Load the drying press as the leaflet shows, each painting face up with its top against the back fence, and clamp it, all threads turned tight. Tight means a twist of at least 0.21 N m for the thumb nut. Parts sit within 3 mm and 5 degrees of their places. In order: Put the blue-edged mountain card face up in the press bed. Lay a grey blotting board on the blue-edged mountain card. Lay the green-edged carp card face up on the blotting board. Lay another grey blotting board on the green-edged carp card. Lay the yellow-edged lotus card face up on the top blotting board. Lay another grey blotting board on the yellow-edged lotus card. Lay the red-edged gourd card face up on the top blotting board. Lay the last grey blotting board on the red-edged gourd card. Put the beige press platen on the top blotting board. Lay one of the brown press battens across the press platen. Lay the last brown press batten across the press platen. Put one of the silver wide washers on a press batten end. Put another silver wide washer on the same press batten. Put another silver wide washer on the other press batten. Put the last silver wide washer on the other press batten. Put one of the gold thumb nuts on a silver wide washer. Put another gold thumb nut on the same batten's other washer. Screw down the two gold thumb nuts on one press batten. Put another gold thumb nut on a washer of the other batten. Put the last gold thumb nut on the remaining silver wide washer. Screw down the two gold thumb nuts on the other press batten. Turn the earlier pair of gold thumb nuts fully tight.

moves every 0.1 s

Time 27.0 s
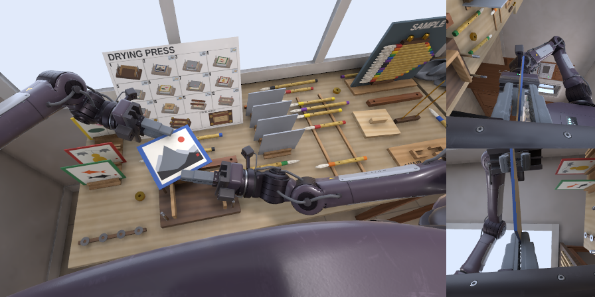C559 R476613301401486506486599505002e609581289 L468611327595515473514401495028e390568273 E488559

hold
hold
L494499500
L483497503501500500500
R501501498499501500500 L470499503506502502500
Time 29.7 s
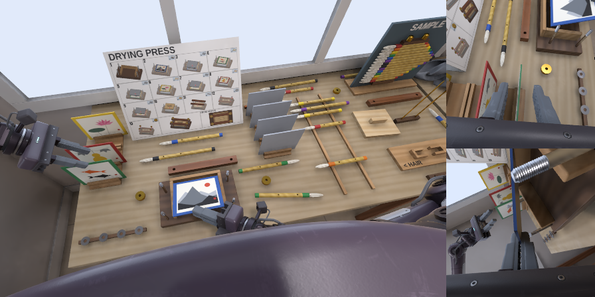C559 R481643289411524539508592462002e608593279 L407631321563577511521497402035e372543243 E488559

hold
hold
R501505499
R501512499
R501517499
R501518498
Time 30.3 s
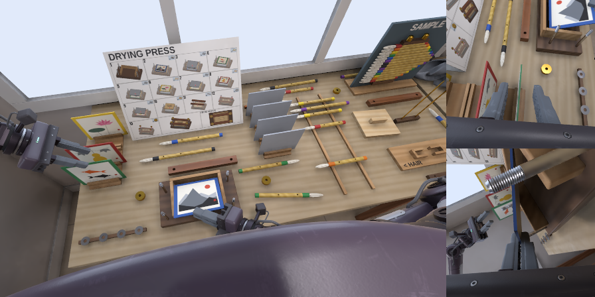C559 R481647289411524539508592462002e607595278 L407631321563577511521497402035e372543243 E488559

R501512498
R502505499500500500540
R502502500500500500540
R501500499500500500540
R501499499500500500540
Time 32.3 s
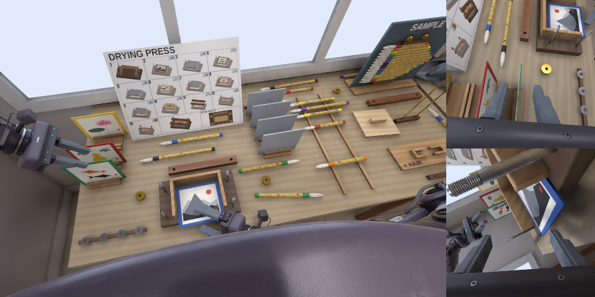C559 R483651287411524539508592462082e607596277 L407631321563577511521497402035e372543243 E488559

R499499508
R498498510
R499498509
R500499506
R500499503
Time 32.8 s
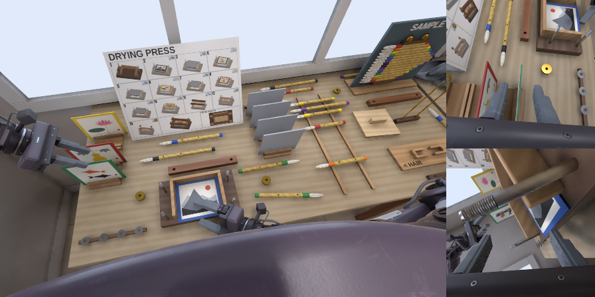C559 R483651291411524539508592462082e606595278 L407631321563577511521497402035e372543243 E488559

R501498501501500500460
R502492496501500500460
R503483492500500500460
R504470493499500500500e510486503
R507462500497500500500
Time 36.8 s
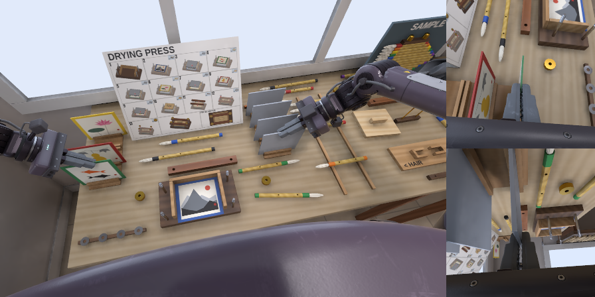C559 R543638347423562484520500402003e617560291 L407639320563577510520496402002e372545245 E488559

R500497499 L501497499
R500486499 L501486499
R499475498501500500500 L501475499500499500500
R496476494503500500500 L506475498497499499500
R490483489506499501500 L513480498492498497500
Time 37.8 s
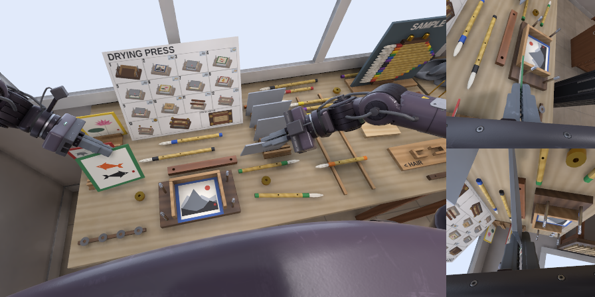C559 R526630332419559502520531407003e625554275 L428623322576564487528450418002e377544259 E488559

R461502464520500505500 L547485503471491490500
R461502464520500505500 L546485504471491490500
R461501464521500504500 L546485504471491489500
R462501464521501504500 L546485504471491489500
R462501463520500505500e490527513 L545485504472492490500
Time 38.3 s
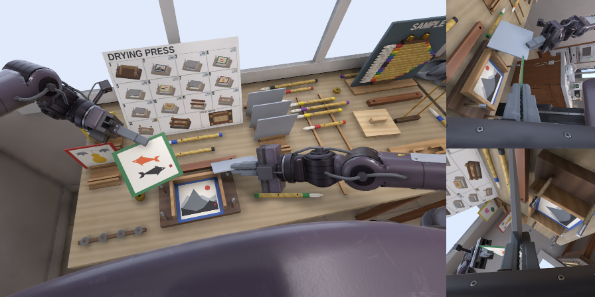C559 R504631312415547524516566427003e625559274 L455615325590534472523410463002e385555271 E488559

R462501463520500504500e485536516 L539486504476493491500
R462501464520500504500 L531489503481494493500
R463503465519500504500 L518494501488496496500
R466507467518500504500 L507497500495498498500
R475518475514500503500 L501498499499499499500
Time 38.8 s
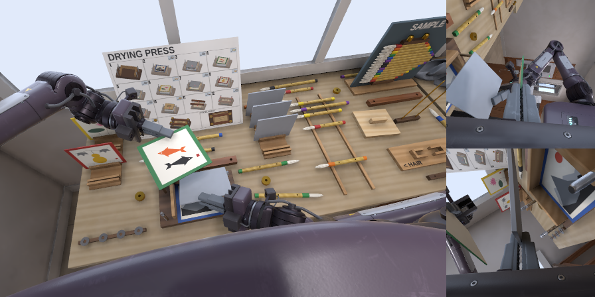C559 R484634293412529537510589455003e613584280 L469611327595515473514401494002e389567273 E488559

R485526485509500501500 L500499499
R494520493
R499510498501500500500 L501499499500500500500
hold
hold
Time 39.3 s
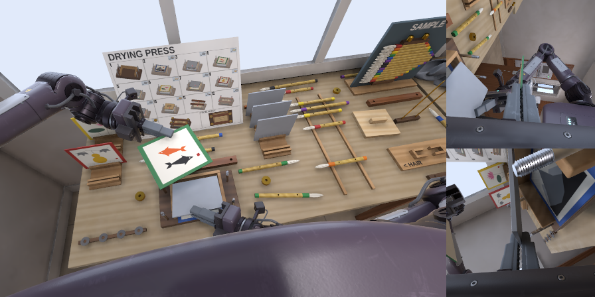C559 R480642289411524539509592462003e607594278 L469611327595515473514401495002e389567272 E488559

hold
hold
R500505499
R501512499e495504503
R501516499500501500500
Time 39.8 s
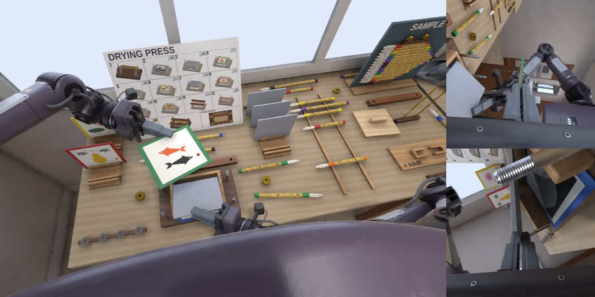C559 R480646289411524539509592462003e606594279 L469611327595515473514401495002e389567273 E488559

R500517499
R500512499
R501505499500500500540
R501500499500500500540
R500500499500500500540
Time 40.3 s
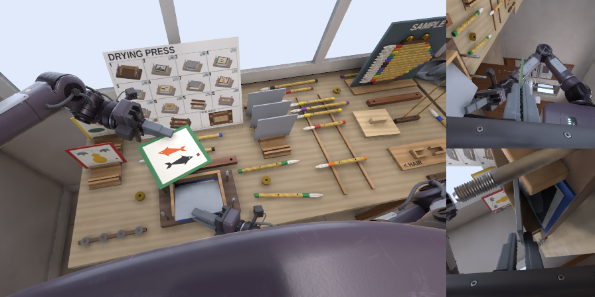C559 R480650289412524540508592462017e604597278 L469611327595515473514401495002e389567272 E488559

R500500499500500500540
R500499499500500500540
R501499499500500500540
R501500499500500500539
hold
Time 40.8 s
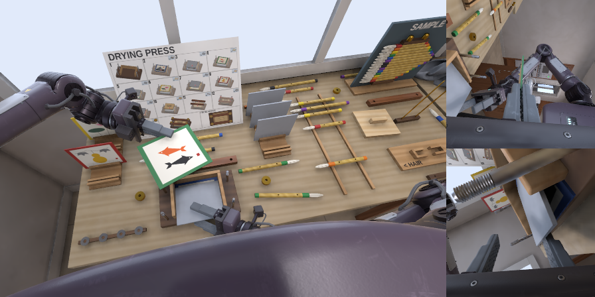C559 R480650289412525540508592462067e605597278 L469611327595515473514401495002e389567272 E488559

hold
hold
hold
R503500496
R506500493
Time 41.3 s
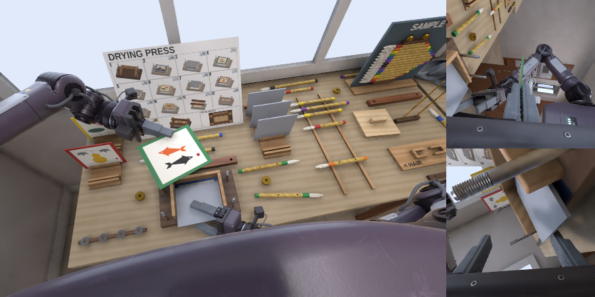C559 R481650288412525540508592462082e605596278 L469611327595515473514401495002e389567272 E488559

R507501492
R507501493
R504500498
R501499504
R499498508
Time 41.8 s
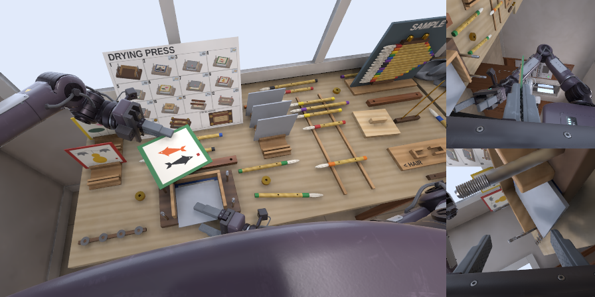C559 R483651288412524540508592462082e606595277 L469611327595515473514401495002e389567273 E488559

R498498510
R498498509
R499499506
hold
R500498501501500500460
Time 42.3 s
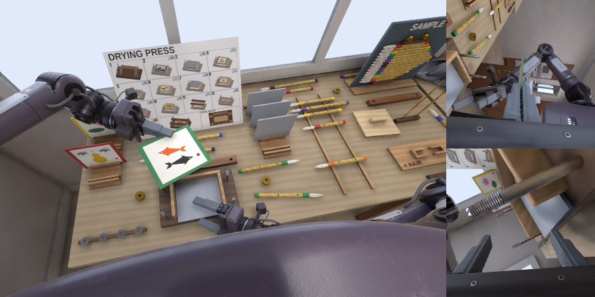C559 R482650291412525540508592461082e606595278 L469611327595515473514401495002e389567273 E488559

R501492496501500500460
R502483491501500500460
R501469492501499501500
R500457497503498502500e511482505
R499456502508493505461e511479509
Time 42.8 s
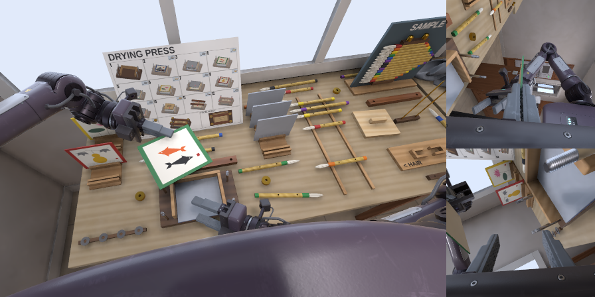C559 R483635289410521538507594466053e610590279 L469611327595515473514401495002e389567273 E488559

R497459506514488509500e510479510
R497463509519485512500e506481511
R497467509521483514500
R497473508519484512500
R496477509516487510500
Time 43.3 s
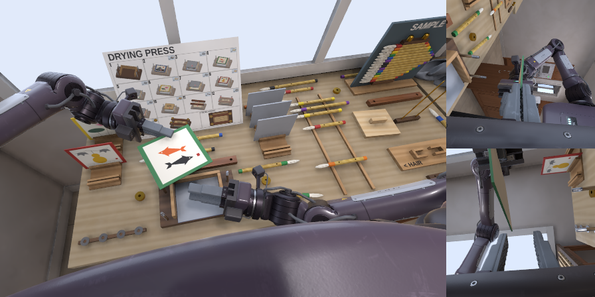C559 R481617294401491513491600500035e613580284 L469611327595515473514401495002e389567272 E488559

R492484514510492506500
R488491518504496503500
R490496514
R494498509501500500465
R497499504
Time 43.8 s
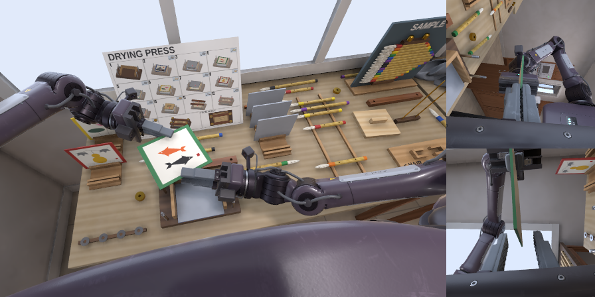C559 R476613301401486506486599506035e610581289 L469611327595515473514401495002e389567272 E488559

hold
hold
hold
hold
hold
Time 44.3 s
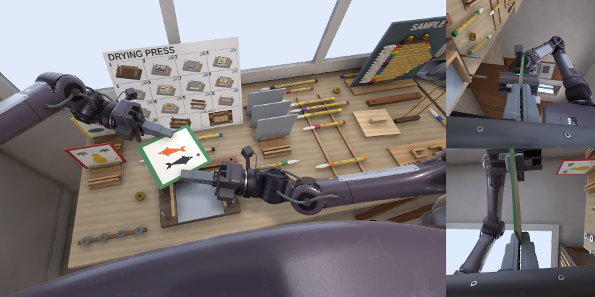C559 R476613301401486506486599506002e609581289 L469611327595515473514401495002e389567272 E488559

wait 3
L500500499500500500533
hold
R501499499500500500500 L500499499
hold
hold
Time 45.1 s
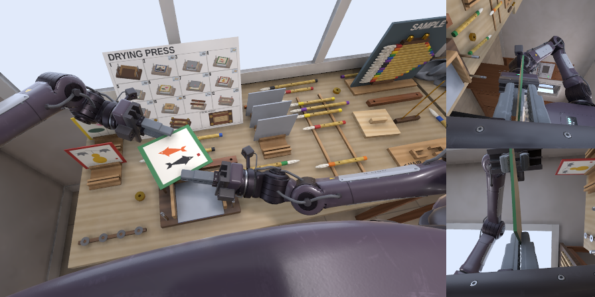C559 R476613301401486506486599506002e610581289 L469611327595515473514401495026e389567272 E488559

hold
hold
hold
L494499500
L482497504501500501500
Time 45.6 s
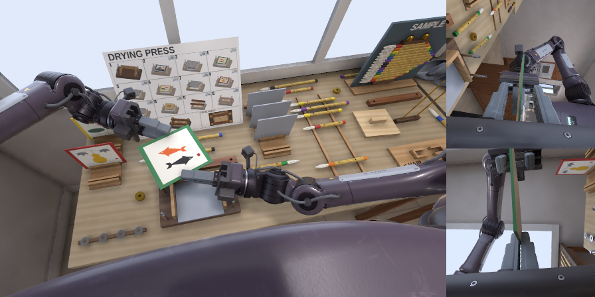C559 R476613301401486506486599506002e609581289 L466611327595515473514401494035e389566273 E488559

R500501498499501500500 L470499510505501502500
R500503497498502499500 L458503516511503504500
R502508493494505496500 L453507520519506506500
R505517488488510492500 L454511523525507509500
R507525483483514489500 L456514523528508511500
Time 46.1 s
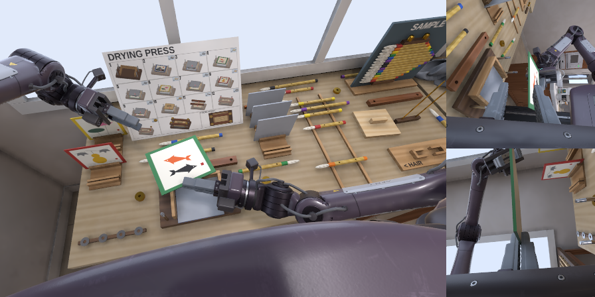C559 R477619298402497519495600493002e611582286 L442615338590535473523410462035e394548281 E488559

R508530478479517487500 L457516522530509511500
R508536479480516488500e497516488 L457517524530509511500
R507542483483513490500e492519491 L457517525530509511500
R505540488488509492500e490518492 L457517526530508511500
R503530493495505496500e492513495 L457517527529508511500
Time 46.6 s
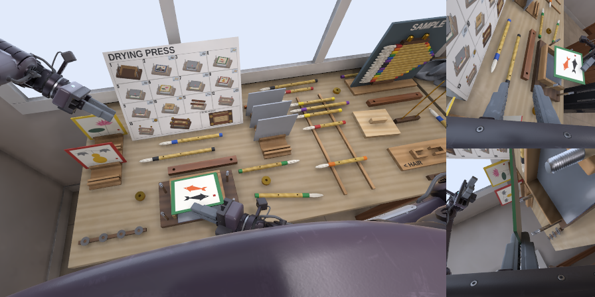C559 R481639289411524539508592462002e609591279 L417624353575565488528452417035e398544284 E488559

R501518497499502499500 L457516526529508511500
L459515525528508510500
L466512521524506508500
L477508515517504506500
L487504508510502504500
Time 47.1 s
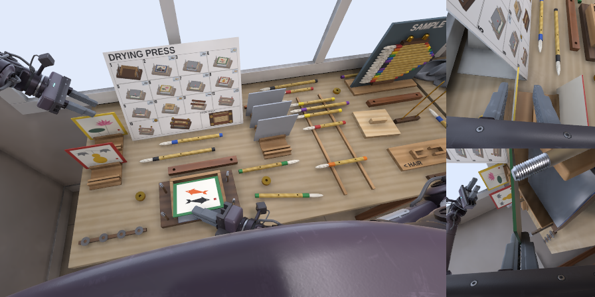C559 R481643289411524540508592462002e608593278 L399630364564576509520495402035e397550284 E488559

R501499499500500500500 L496502502
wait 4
R501500500
hold
hold
hold
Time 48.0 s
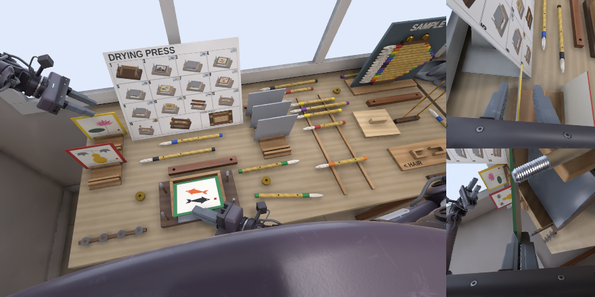C559 R481643289411524540508592462002e608593278 L398631365563577511520497402035e397550284 E488559

R500505499
R500511499
R500514499
R500515499500500500540
R500509498500500500540
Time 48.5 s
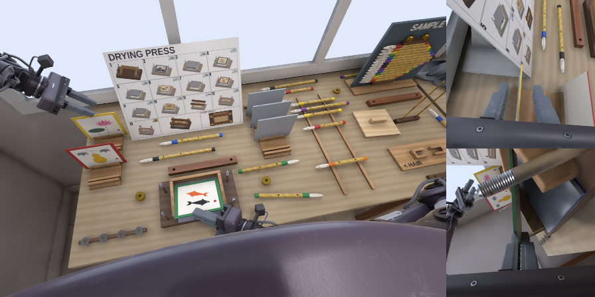C559 R481649289411524540508592462002e606595278 L398631365563577511520497402035e397550284 E488559

R501503499500500500540
R501500499500500500540
R501499499500500500540
R501499499500500500540
R501499499500500500540
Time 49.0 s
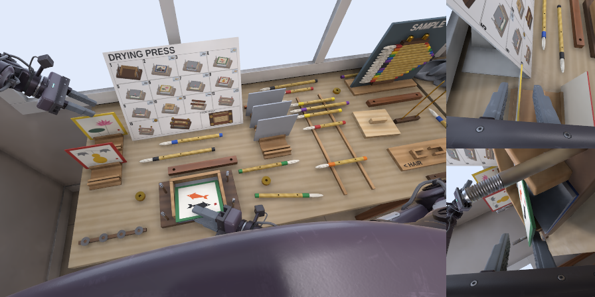C559 R481649289411524540508592462037e606596278 L398631365563577511520497402035e397550284 E488559

R500499499500500500540
R500500499500500500530
hold
hold
R501499499
hold
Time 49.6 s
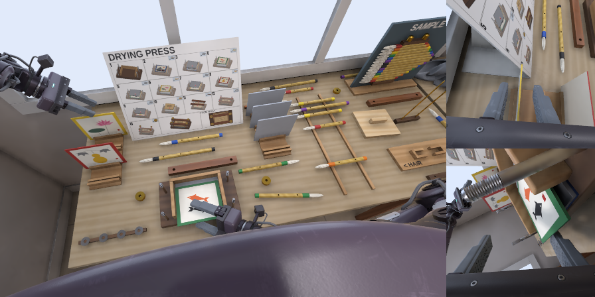C559 R481649289411524540508592462082e606596278 L398631365563577511520497402035e397550284 E488559

R503500496
R505501494
R506501492
R506501493
R504500498
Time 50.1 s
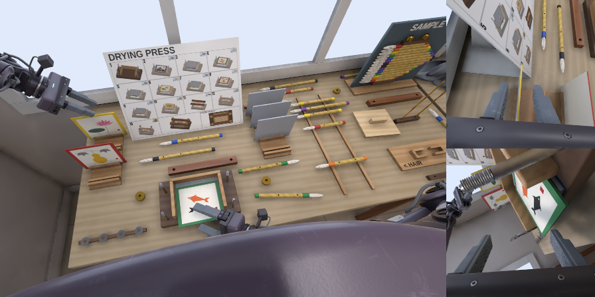C559 R483650286411524540508592462082e607595277 L398631365563577511520497402035e397550284 E488559

R501499503
R498499508
R498499510
R499498509
R499498507
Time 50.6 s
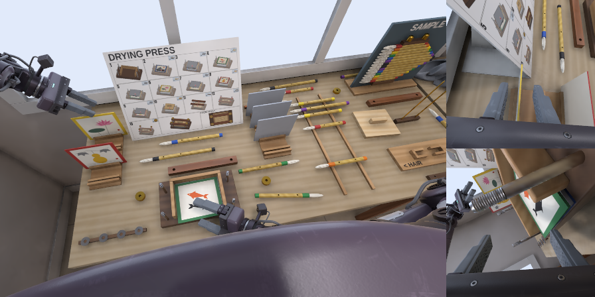C559 R483650290411524540508592462082e607594278 L398631365563577510520496402035e397550284 E488559

hold
R501499500501500500460
R502493495501500500460
R503484491500500499460
R504471494499500499500e510487503
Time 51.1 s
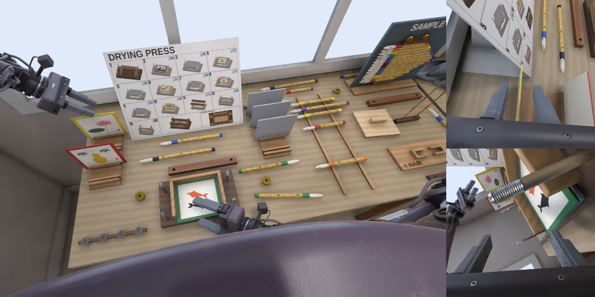C559 R483646289412525540509592462078e608593277 L398631365563577510520496402035e397550284 E488559

R505462501498500500460e514479505
R512468514493500499472e519468505
R521479525488500498500
R527490534485500498500
R531497539483500497500
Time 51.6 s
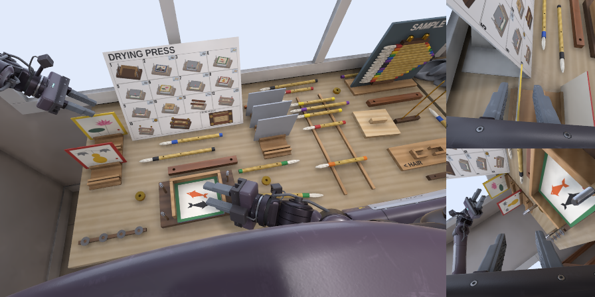C559 R491632300413534535511584447036e619574279 L398631365563577510520496402035e397550284 E488559

R532499540482500497500
R532499540482500497500
R532500540482500496500
R533499541481500496500
R533499540481500496500
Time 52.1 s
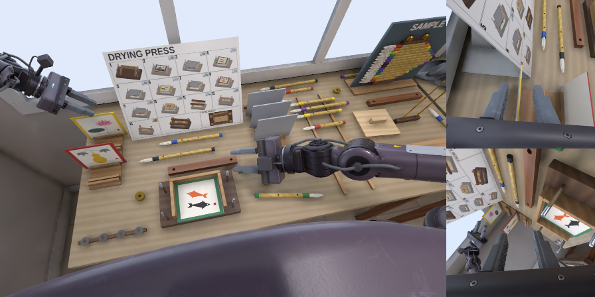C559 R509631323415549520516560422035e625558276 L398631365563577511520497402035e397550284 E488559

R533499539481500496500
R532499539481499496500
R532498539482499496500
R531498539482500496500
R531498538482500496500e481504533
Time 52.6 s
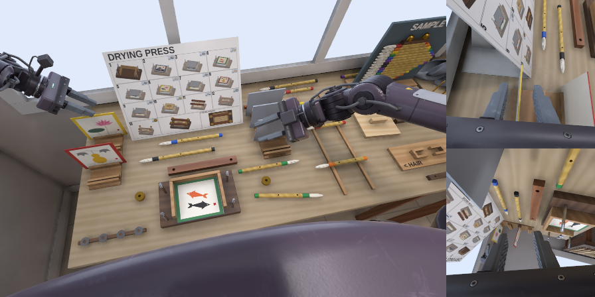C559 R527631346420559500520527406035e621559284 L398631365563577511520497402035e396550283 E488559

R530498537483500496500
R528498534484500496500
R520498524488500497500
R512498514493500498500
R506500504
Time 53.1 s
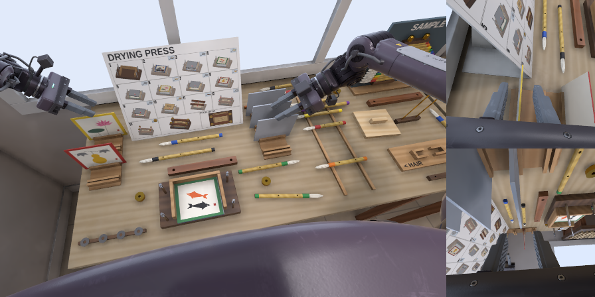C559 R540630362423561484520501402035e609558300 L398631364563577510520496402035e396550283 E488559

hold
hold
R500500499500500500500
hold
hold
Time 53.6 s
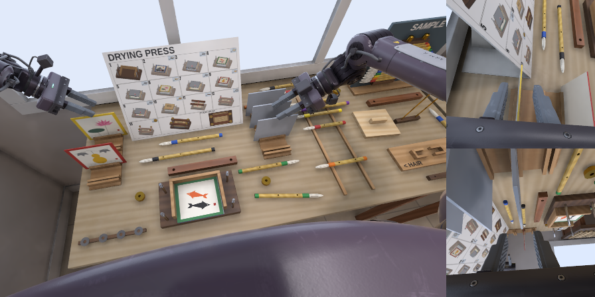C559 R540630362423562484520500402035e608558301 L398631364563577511520497402035e396550283 E488559

hold
hold
R499499497
R499499497
hold
hold
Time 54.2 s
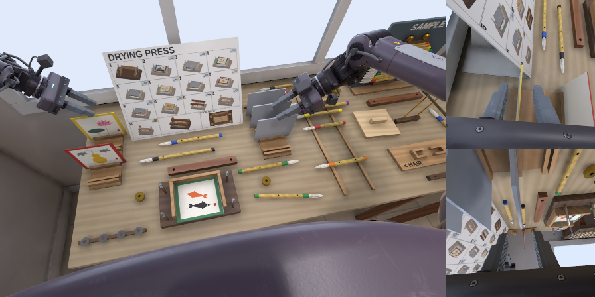C559 R540630362423562484520500402035e608558301 L398631364563577511520497402035e396550283 E488559

R500506498 L501505498
R500513498 L501513498
R499518498 L501518498
R500519499 L500519498
R500513498 L501512498
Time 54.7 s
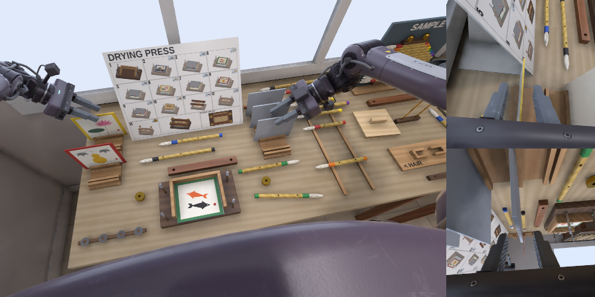C559 R540637362423562484520500402035e606561302 L398638365563577510520496402035e399557284 E488559

R500504498500500500465 L501503497500500500465
hold
hold
hold
hold
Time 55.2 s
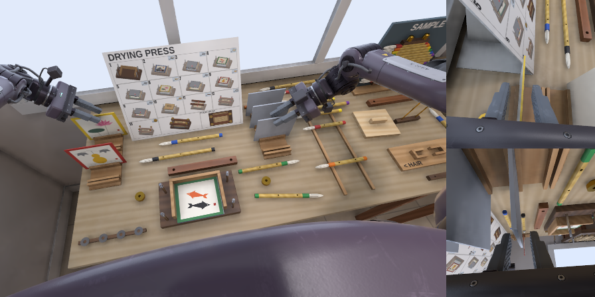C559 R540639362423562484520500402019e606562302 L398639365563577510520496402024e400559285 E488559

hold
L501499497
L501499497501500500500
R499497499 L501498498
R499486499 L501490498
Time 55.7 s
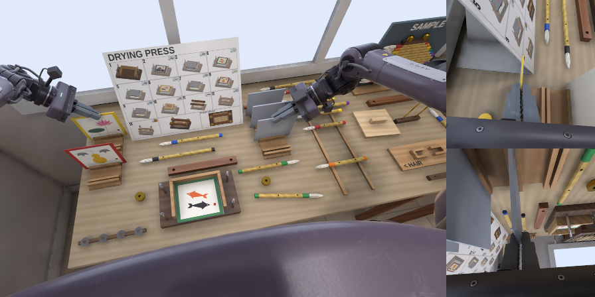C559 R540638362423562484520500402003e606562302 L398639365563577510520497402002e399558285 E488559

R499475498501500500500 L501478498
R496476493503500500500 L500462497
R491484486505500501500 L500451497500500500500
R482493476509500503500 L502447496499500500500
R474500468514500503500 L507450494496499499500
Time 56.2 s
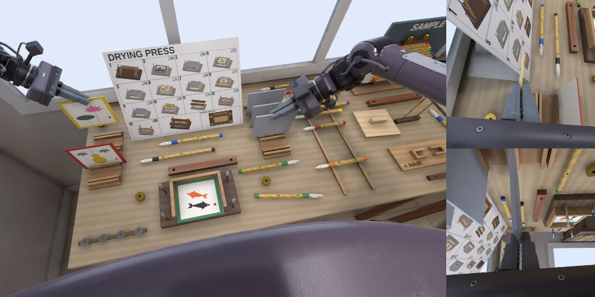C559 R536629356422561489521509403003e614559294 L398619364563577511521497402002e394540280 E488559

R470502463517500503500 L519462487490497496500
R467502461518500504500 L530476480484495494500
R466502460518500505500 L540489475478494492500
R466502459519500504500 L547497472474493490500e507504507
R466502459519500504500 L549500471473493490500
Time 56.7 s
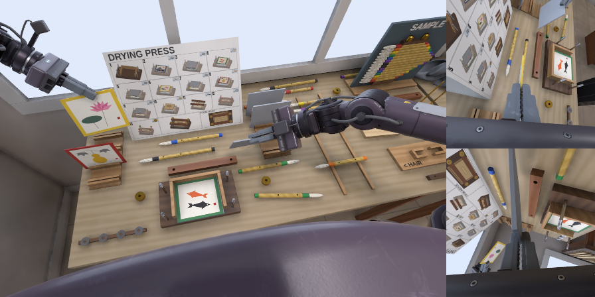C559 R518631335418556509519542411003e623558279 L416607354572569493528462412002e394532279 E488559

R466501459518500504500 L549499471473493490500
R467501459518500504500e499506500 L549498471473492490500
R467501459518500504500 L549499471473492490500
R466500459518500504500 L549499472473492490500
R466501458518500504500 L549498473473492490500
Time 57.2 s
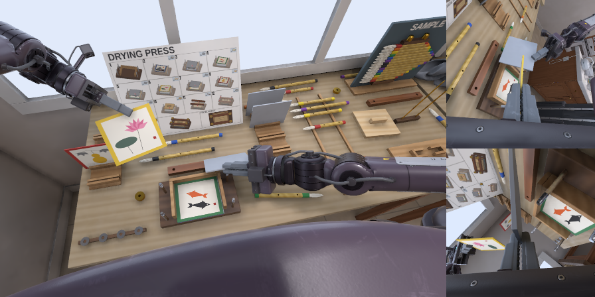C559 R499631312414544527515571431003e623563278 L444607339586544475526418449002e391540278 E488559

R467500459518500504500 L548498473473492490500
R468501460518500504500 L547500474474493490500
R470506463517500503500 L538507479479494492500
R474513468515500503500 L528514485484495494500
R483520478511500502500 L517511491491496496500
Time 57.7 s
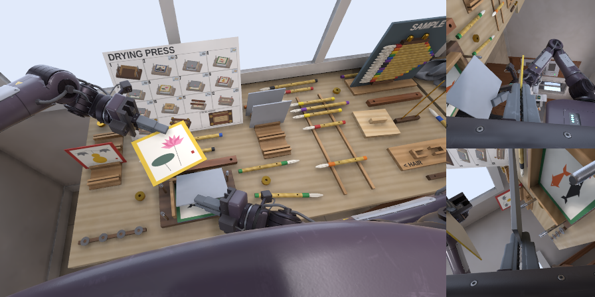C559 R482635292412527538509590457003e612587279 L467609328594517472515402492002e387562273 E488559

R492524488506500501500 L507504496497498498500
R497517495e490511501
R500506498e495503504
hold
hold
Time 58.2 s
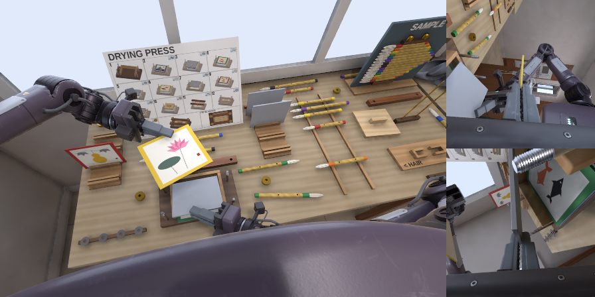C559 R480642289411524539508592462003e607594279 L469611327595515473514401495002e387565271 E488559

hold
hold
R500500500
hold
R501500500
hold
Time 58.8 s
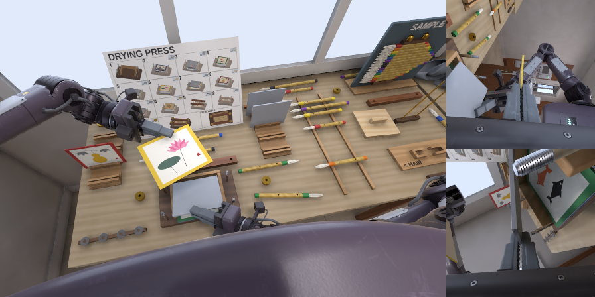C559 R480642289411524539508592462003e607593279 L469611327595515473514401495002e387564271 E488559

hold
R500499499
R500500499
R500505499
R500511499
R500513499
R500512498501501500540
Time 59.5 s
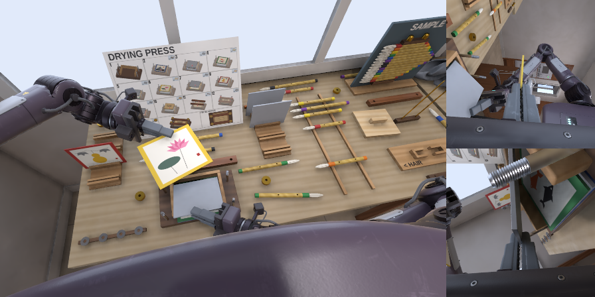C559 R480646289411524539508592462003e606595278 L469610327595515473514401495002e387564271 E488559

R500507498501501500540
R501502499500500500540
R501500500500500500540
R500500500500500500540
R500500499500500500540
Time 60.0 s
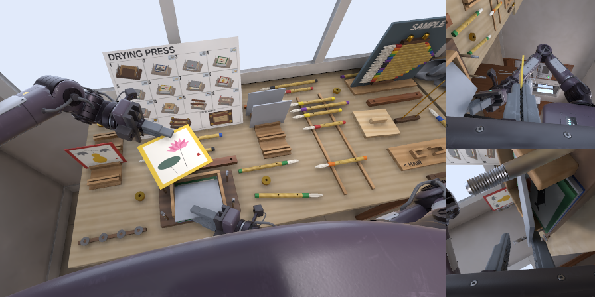C559 R480648289411524540508592462036e605596278 L469610327595515473514401495002e387564271 E488559

R500499499500500500540
R500499499500500500539
hold
hold
hold
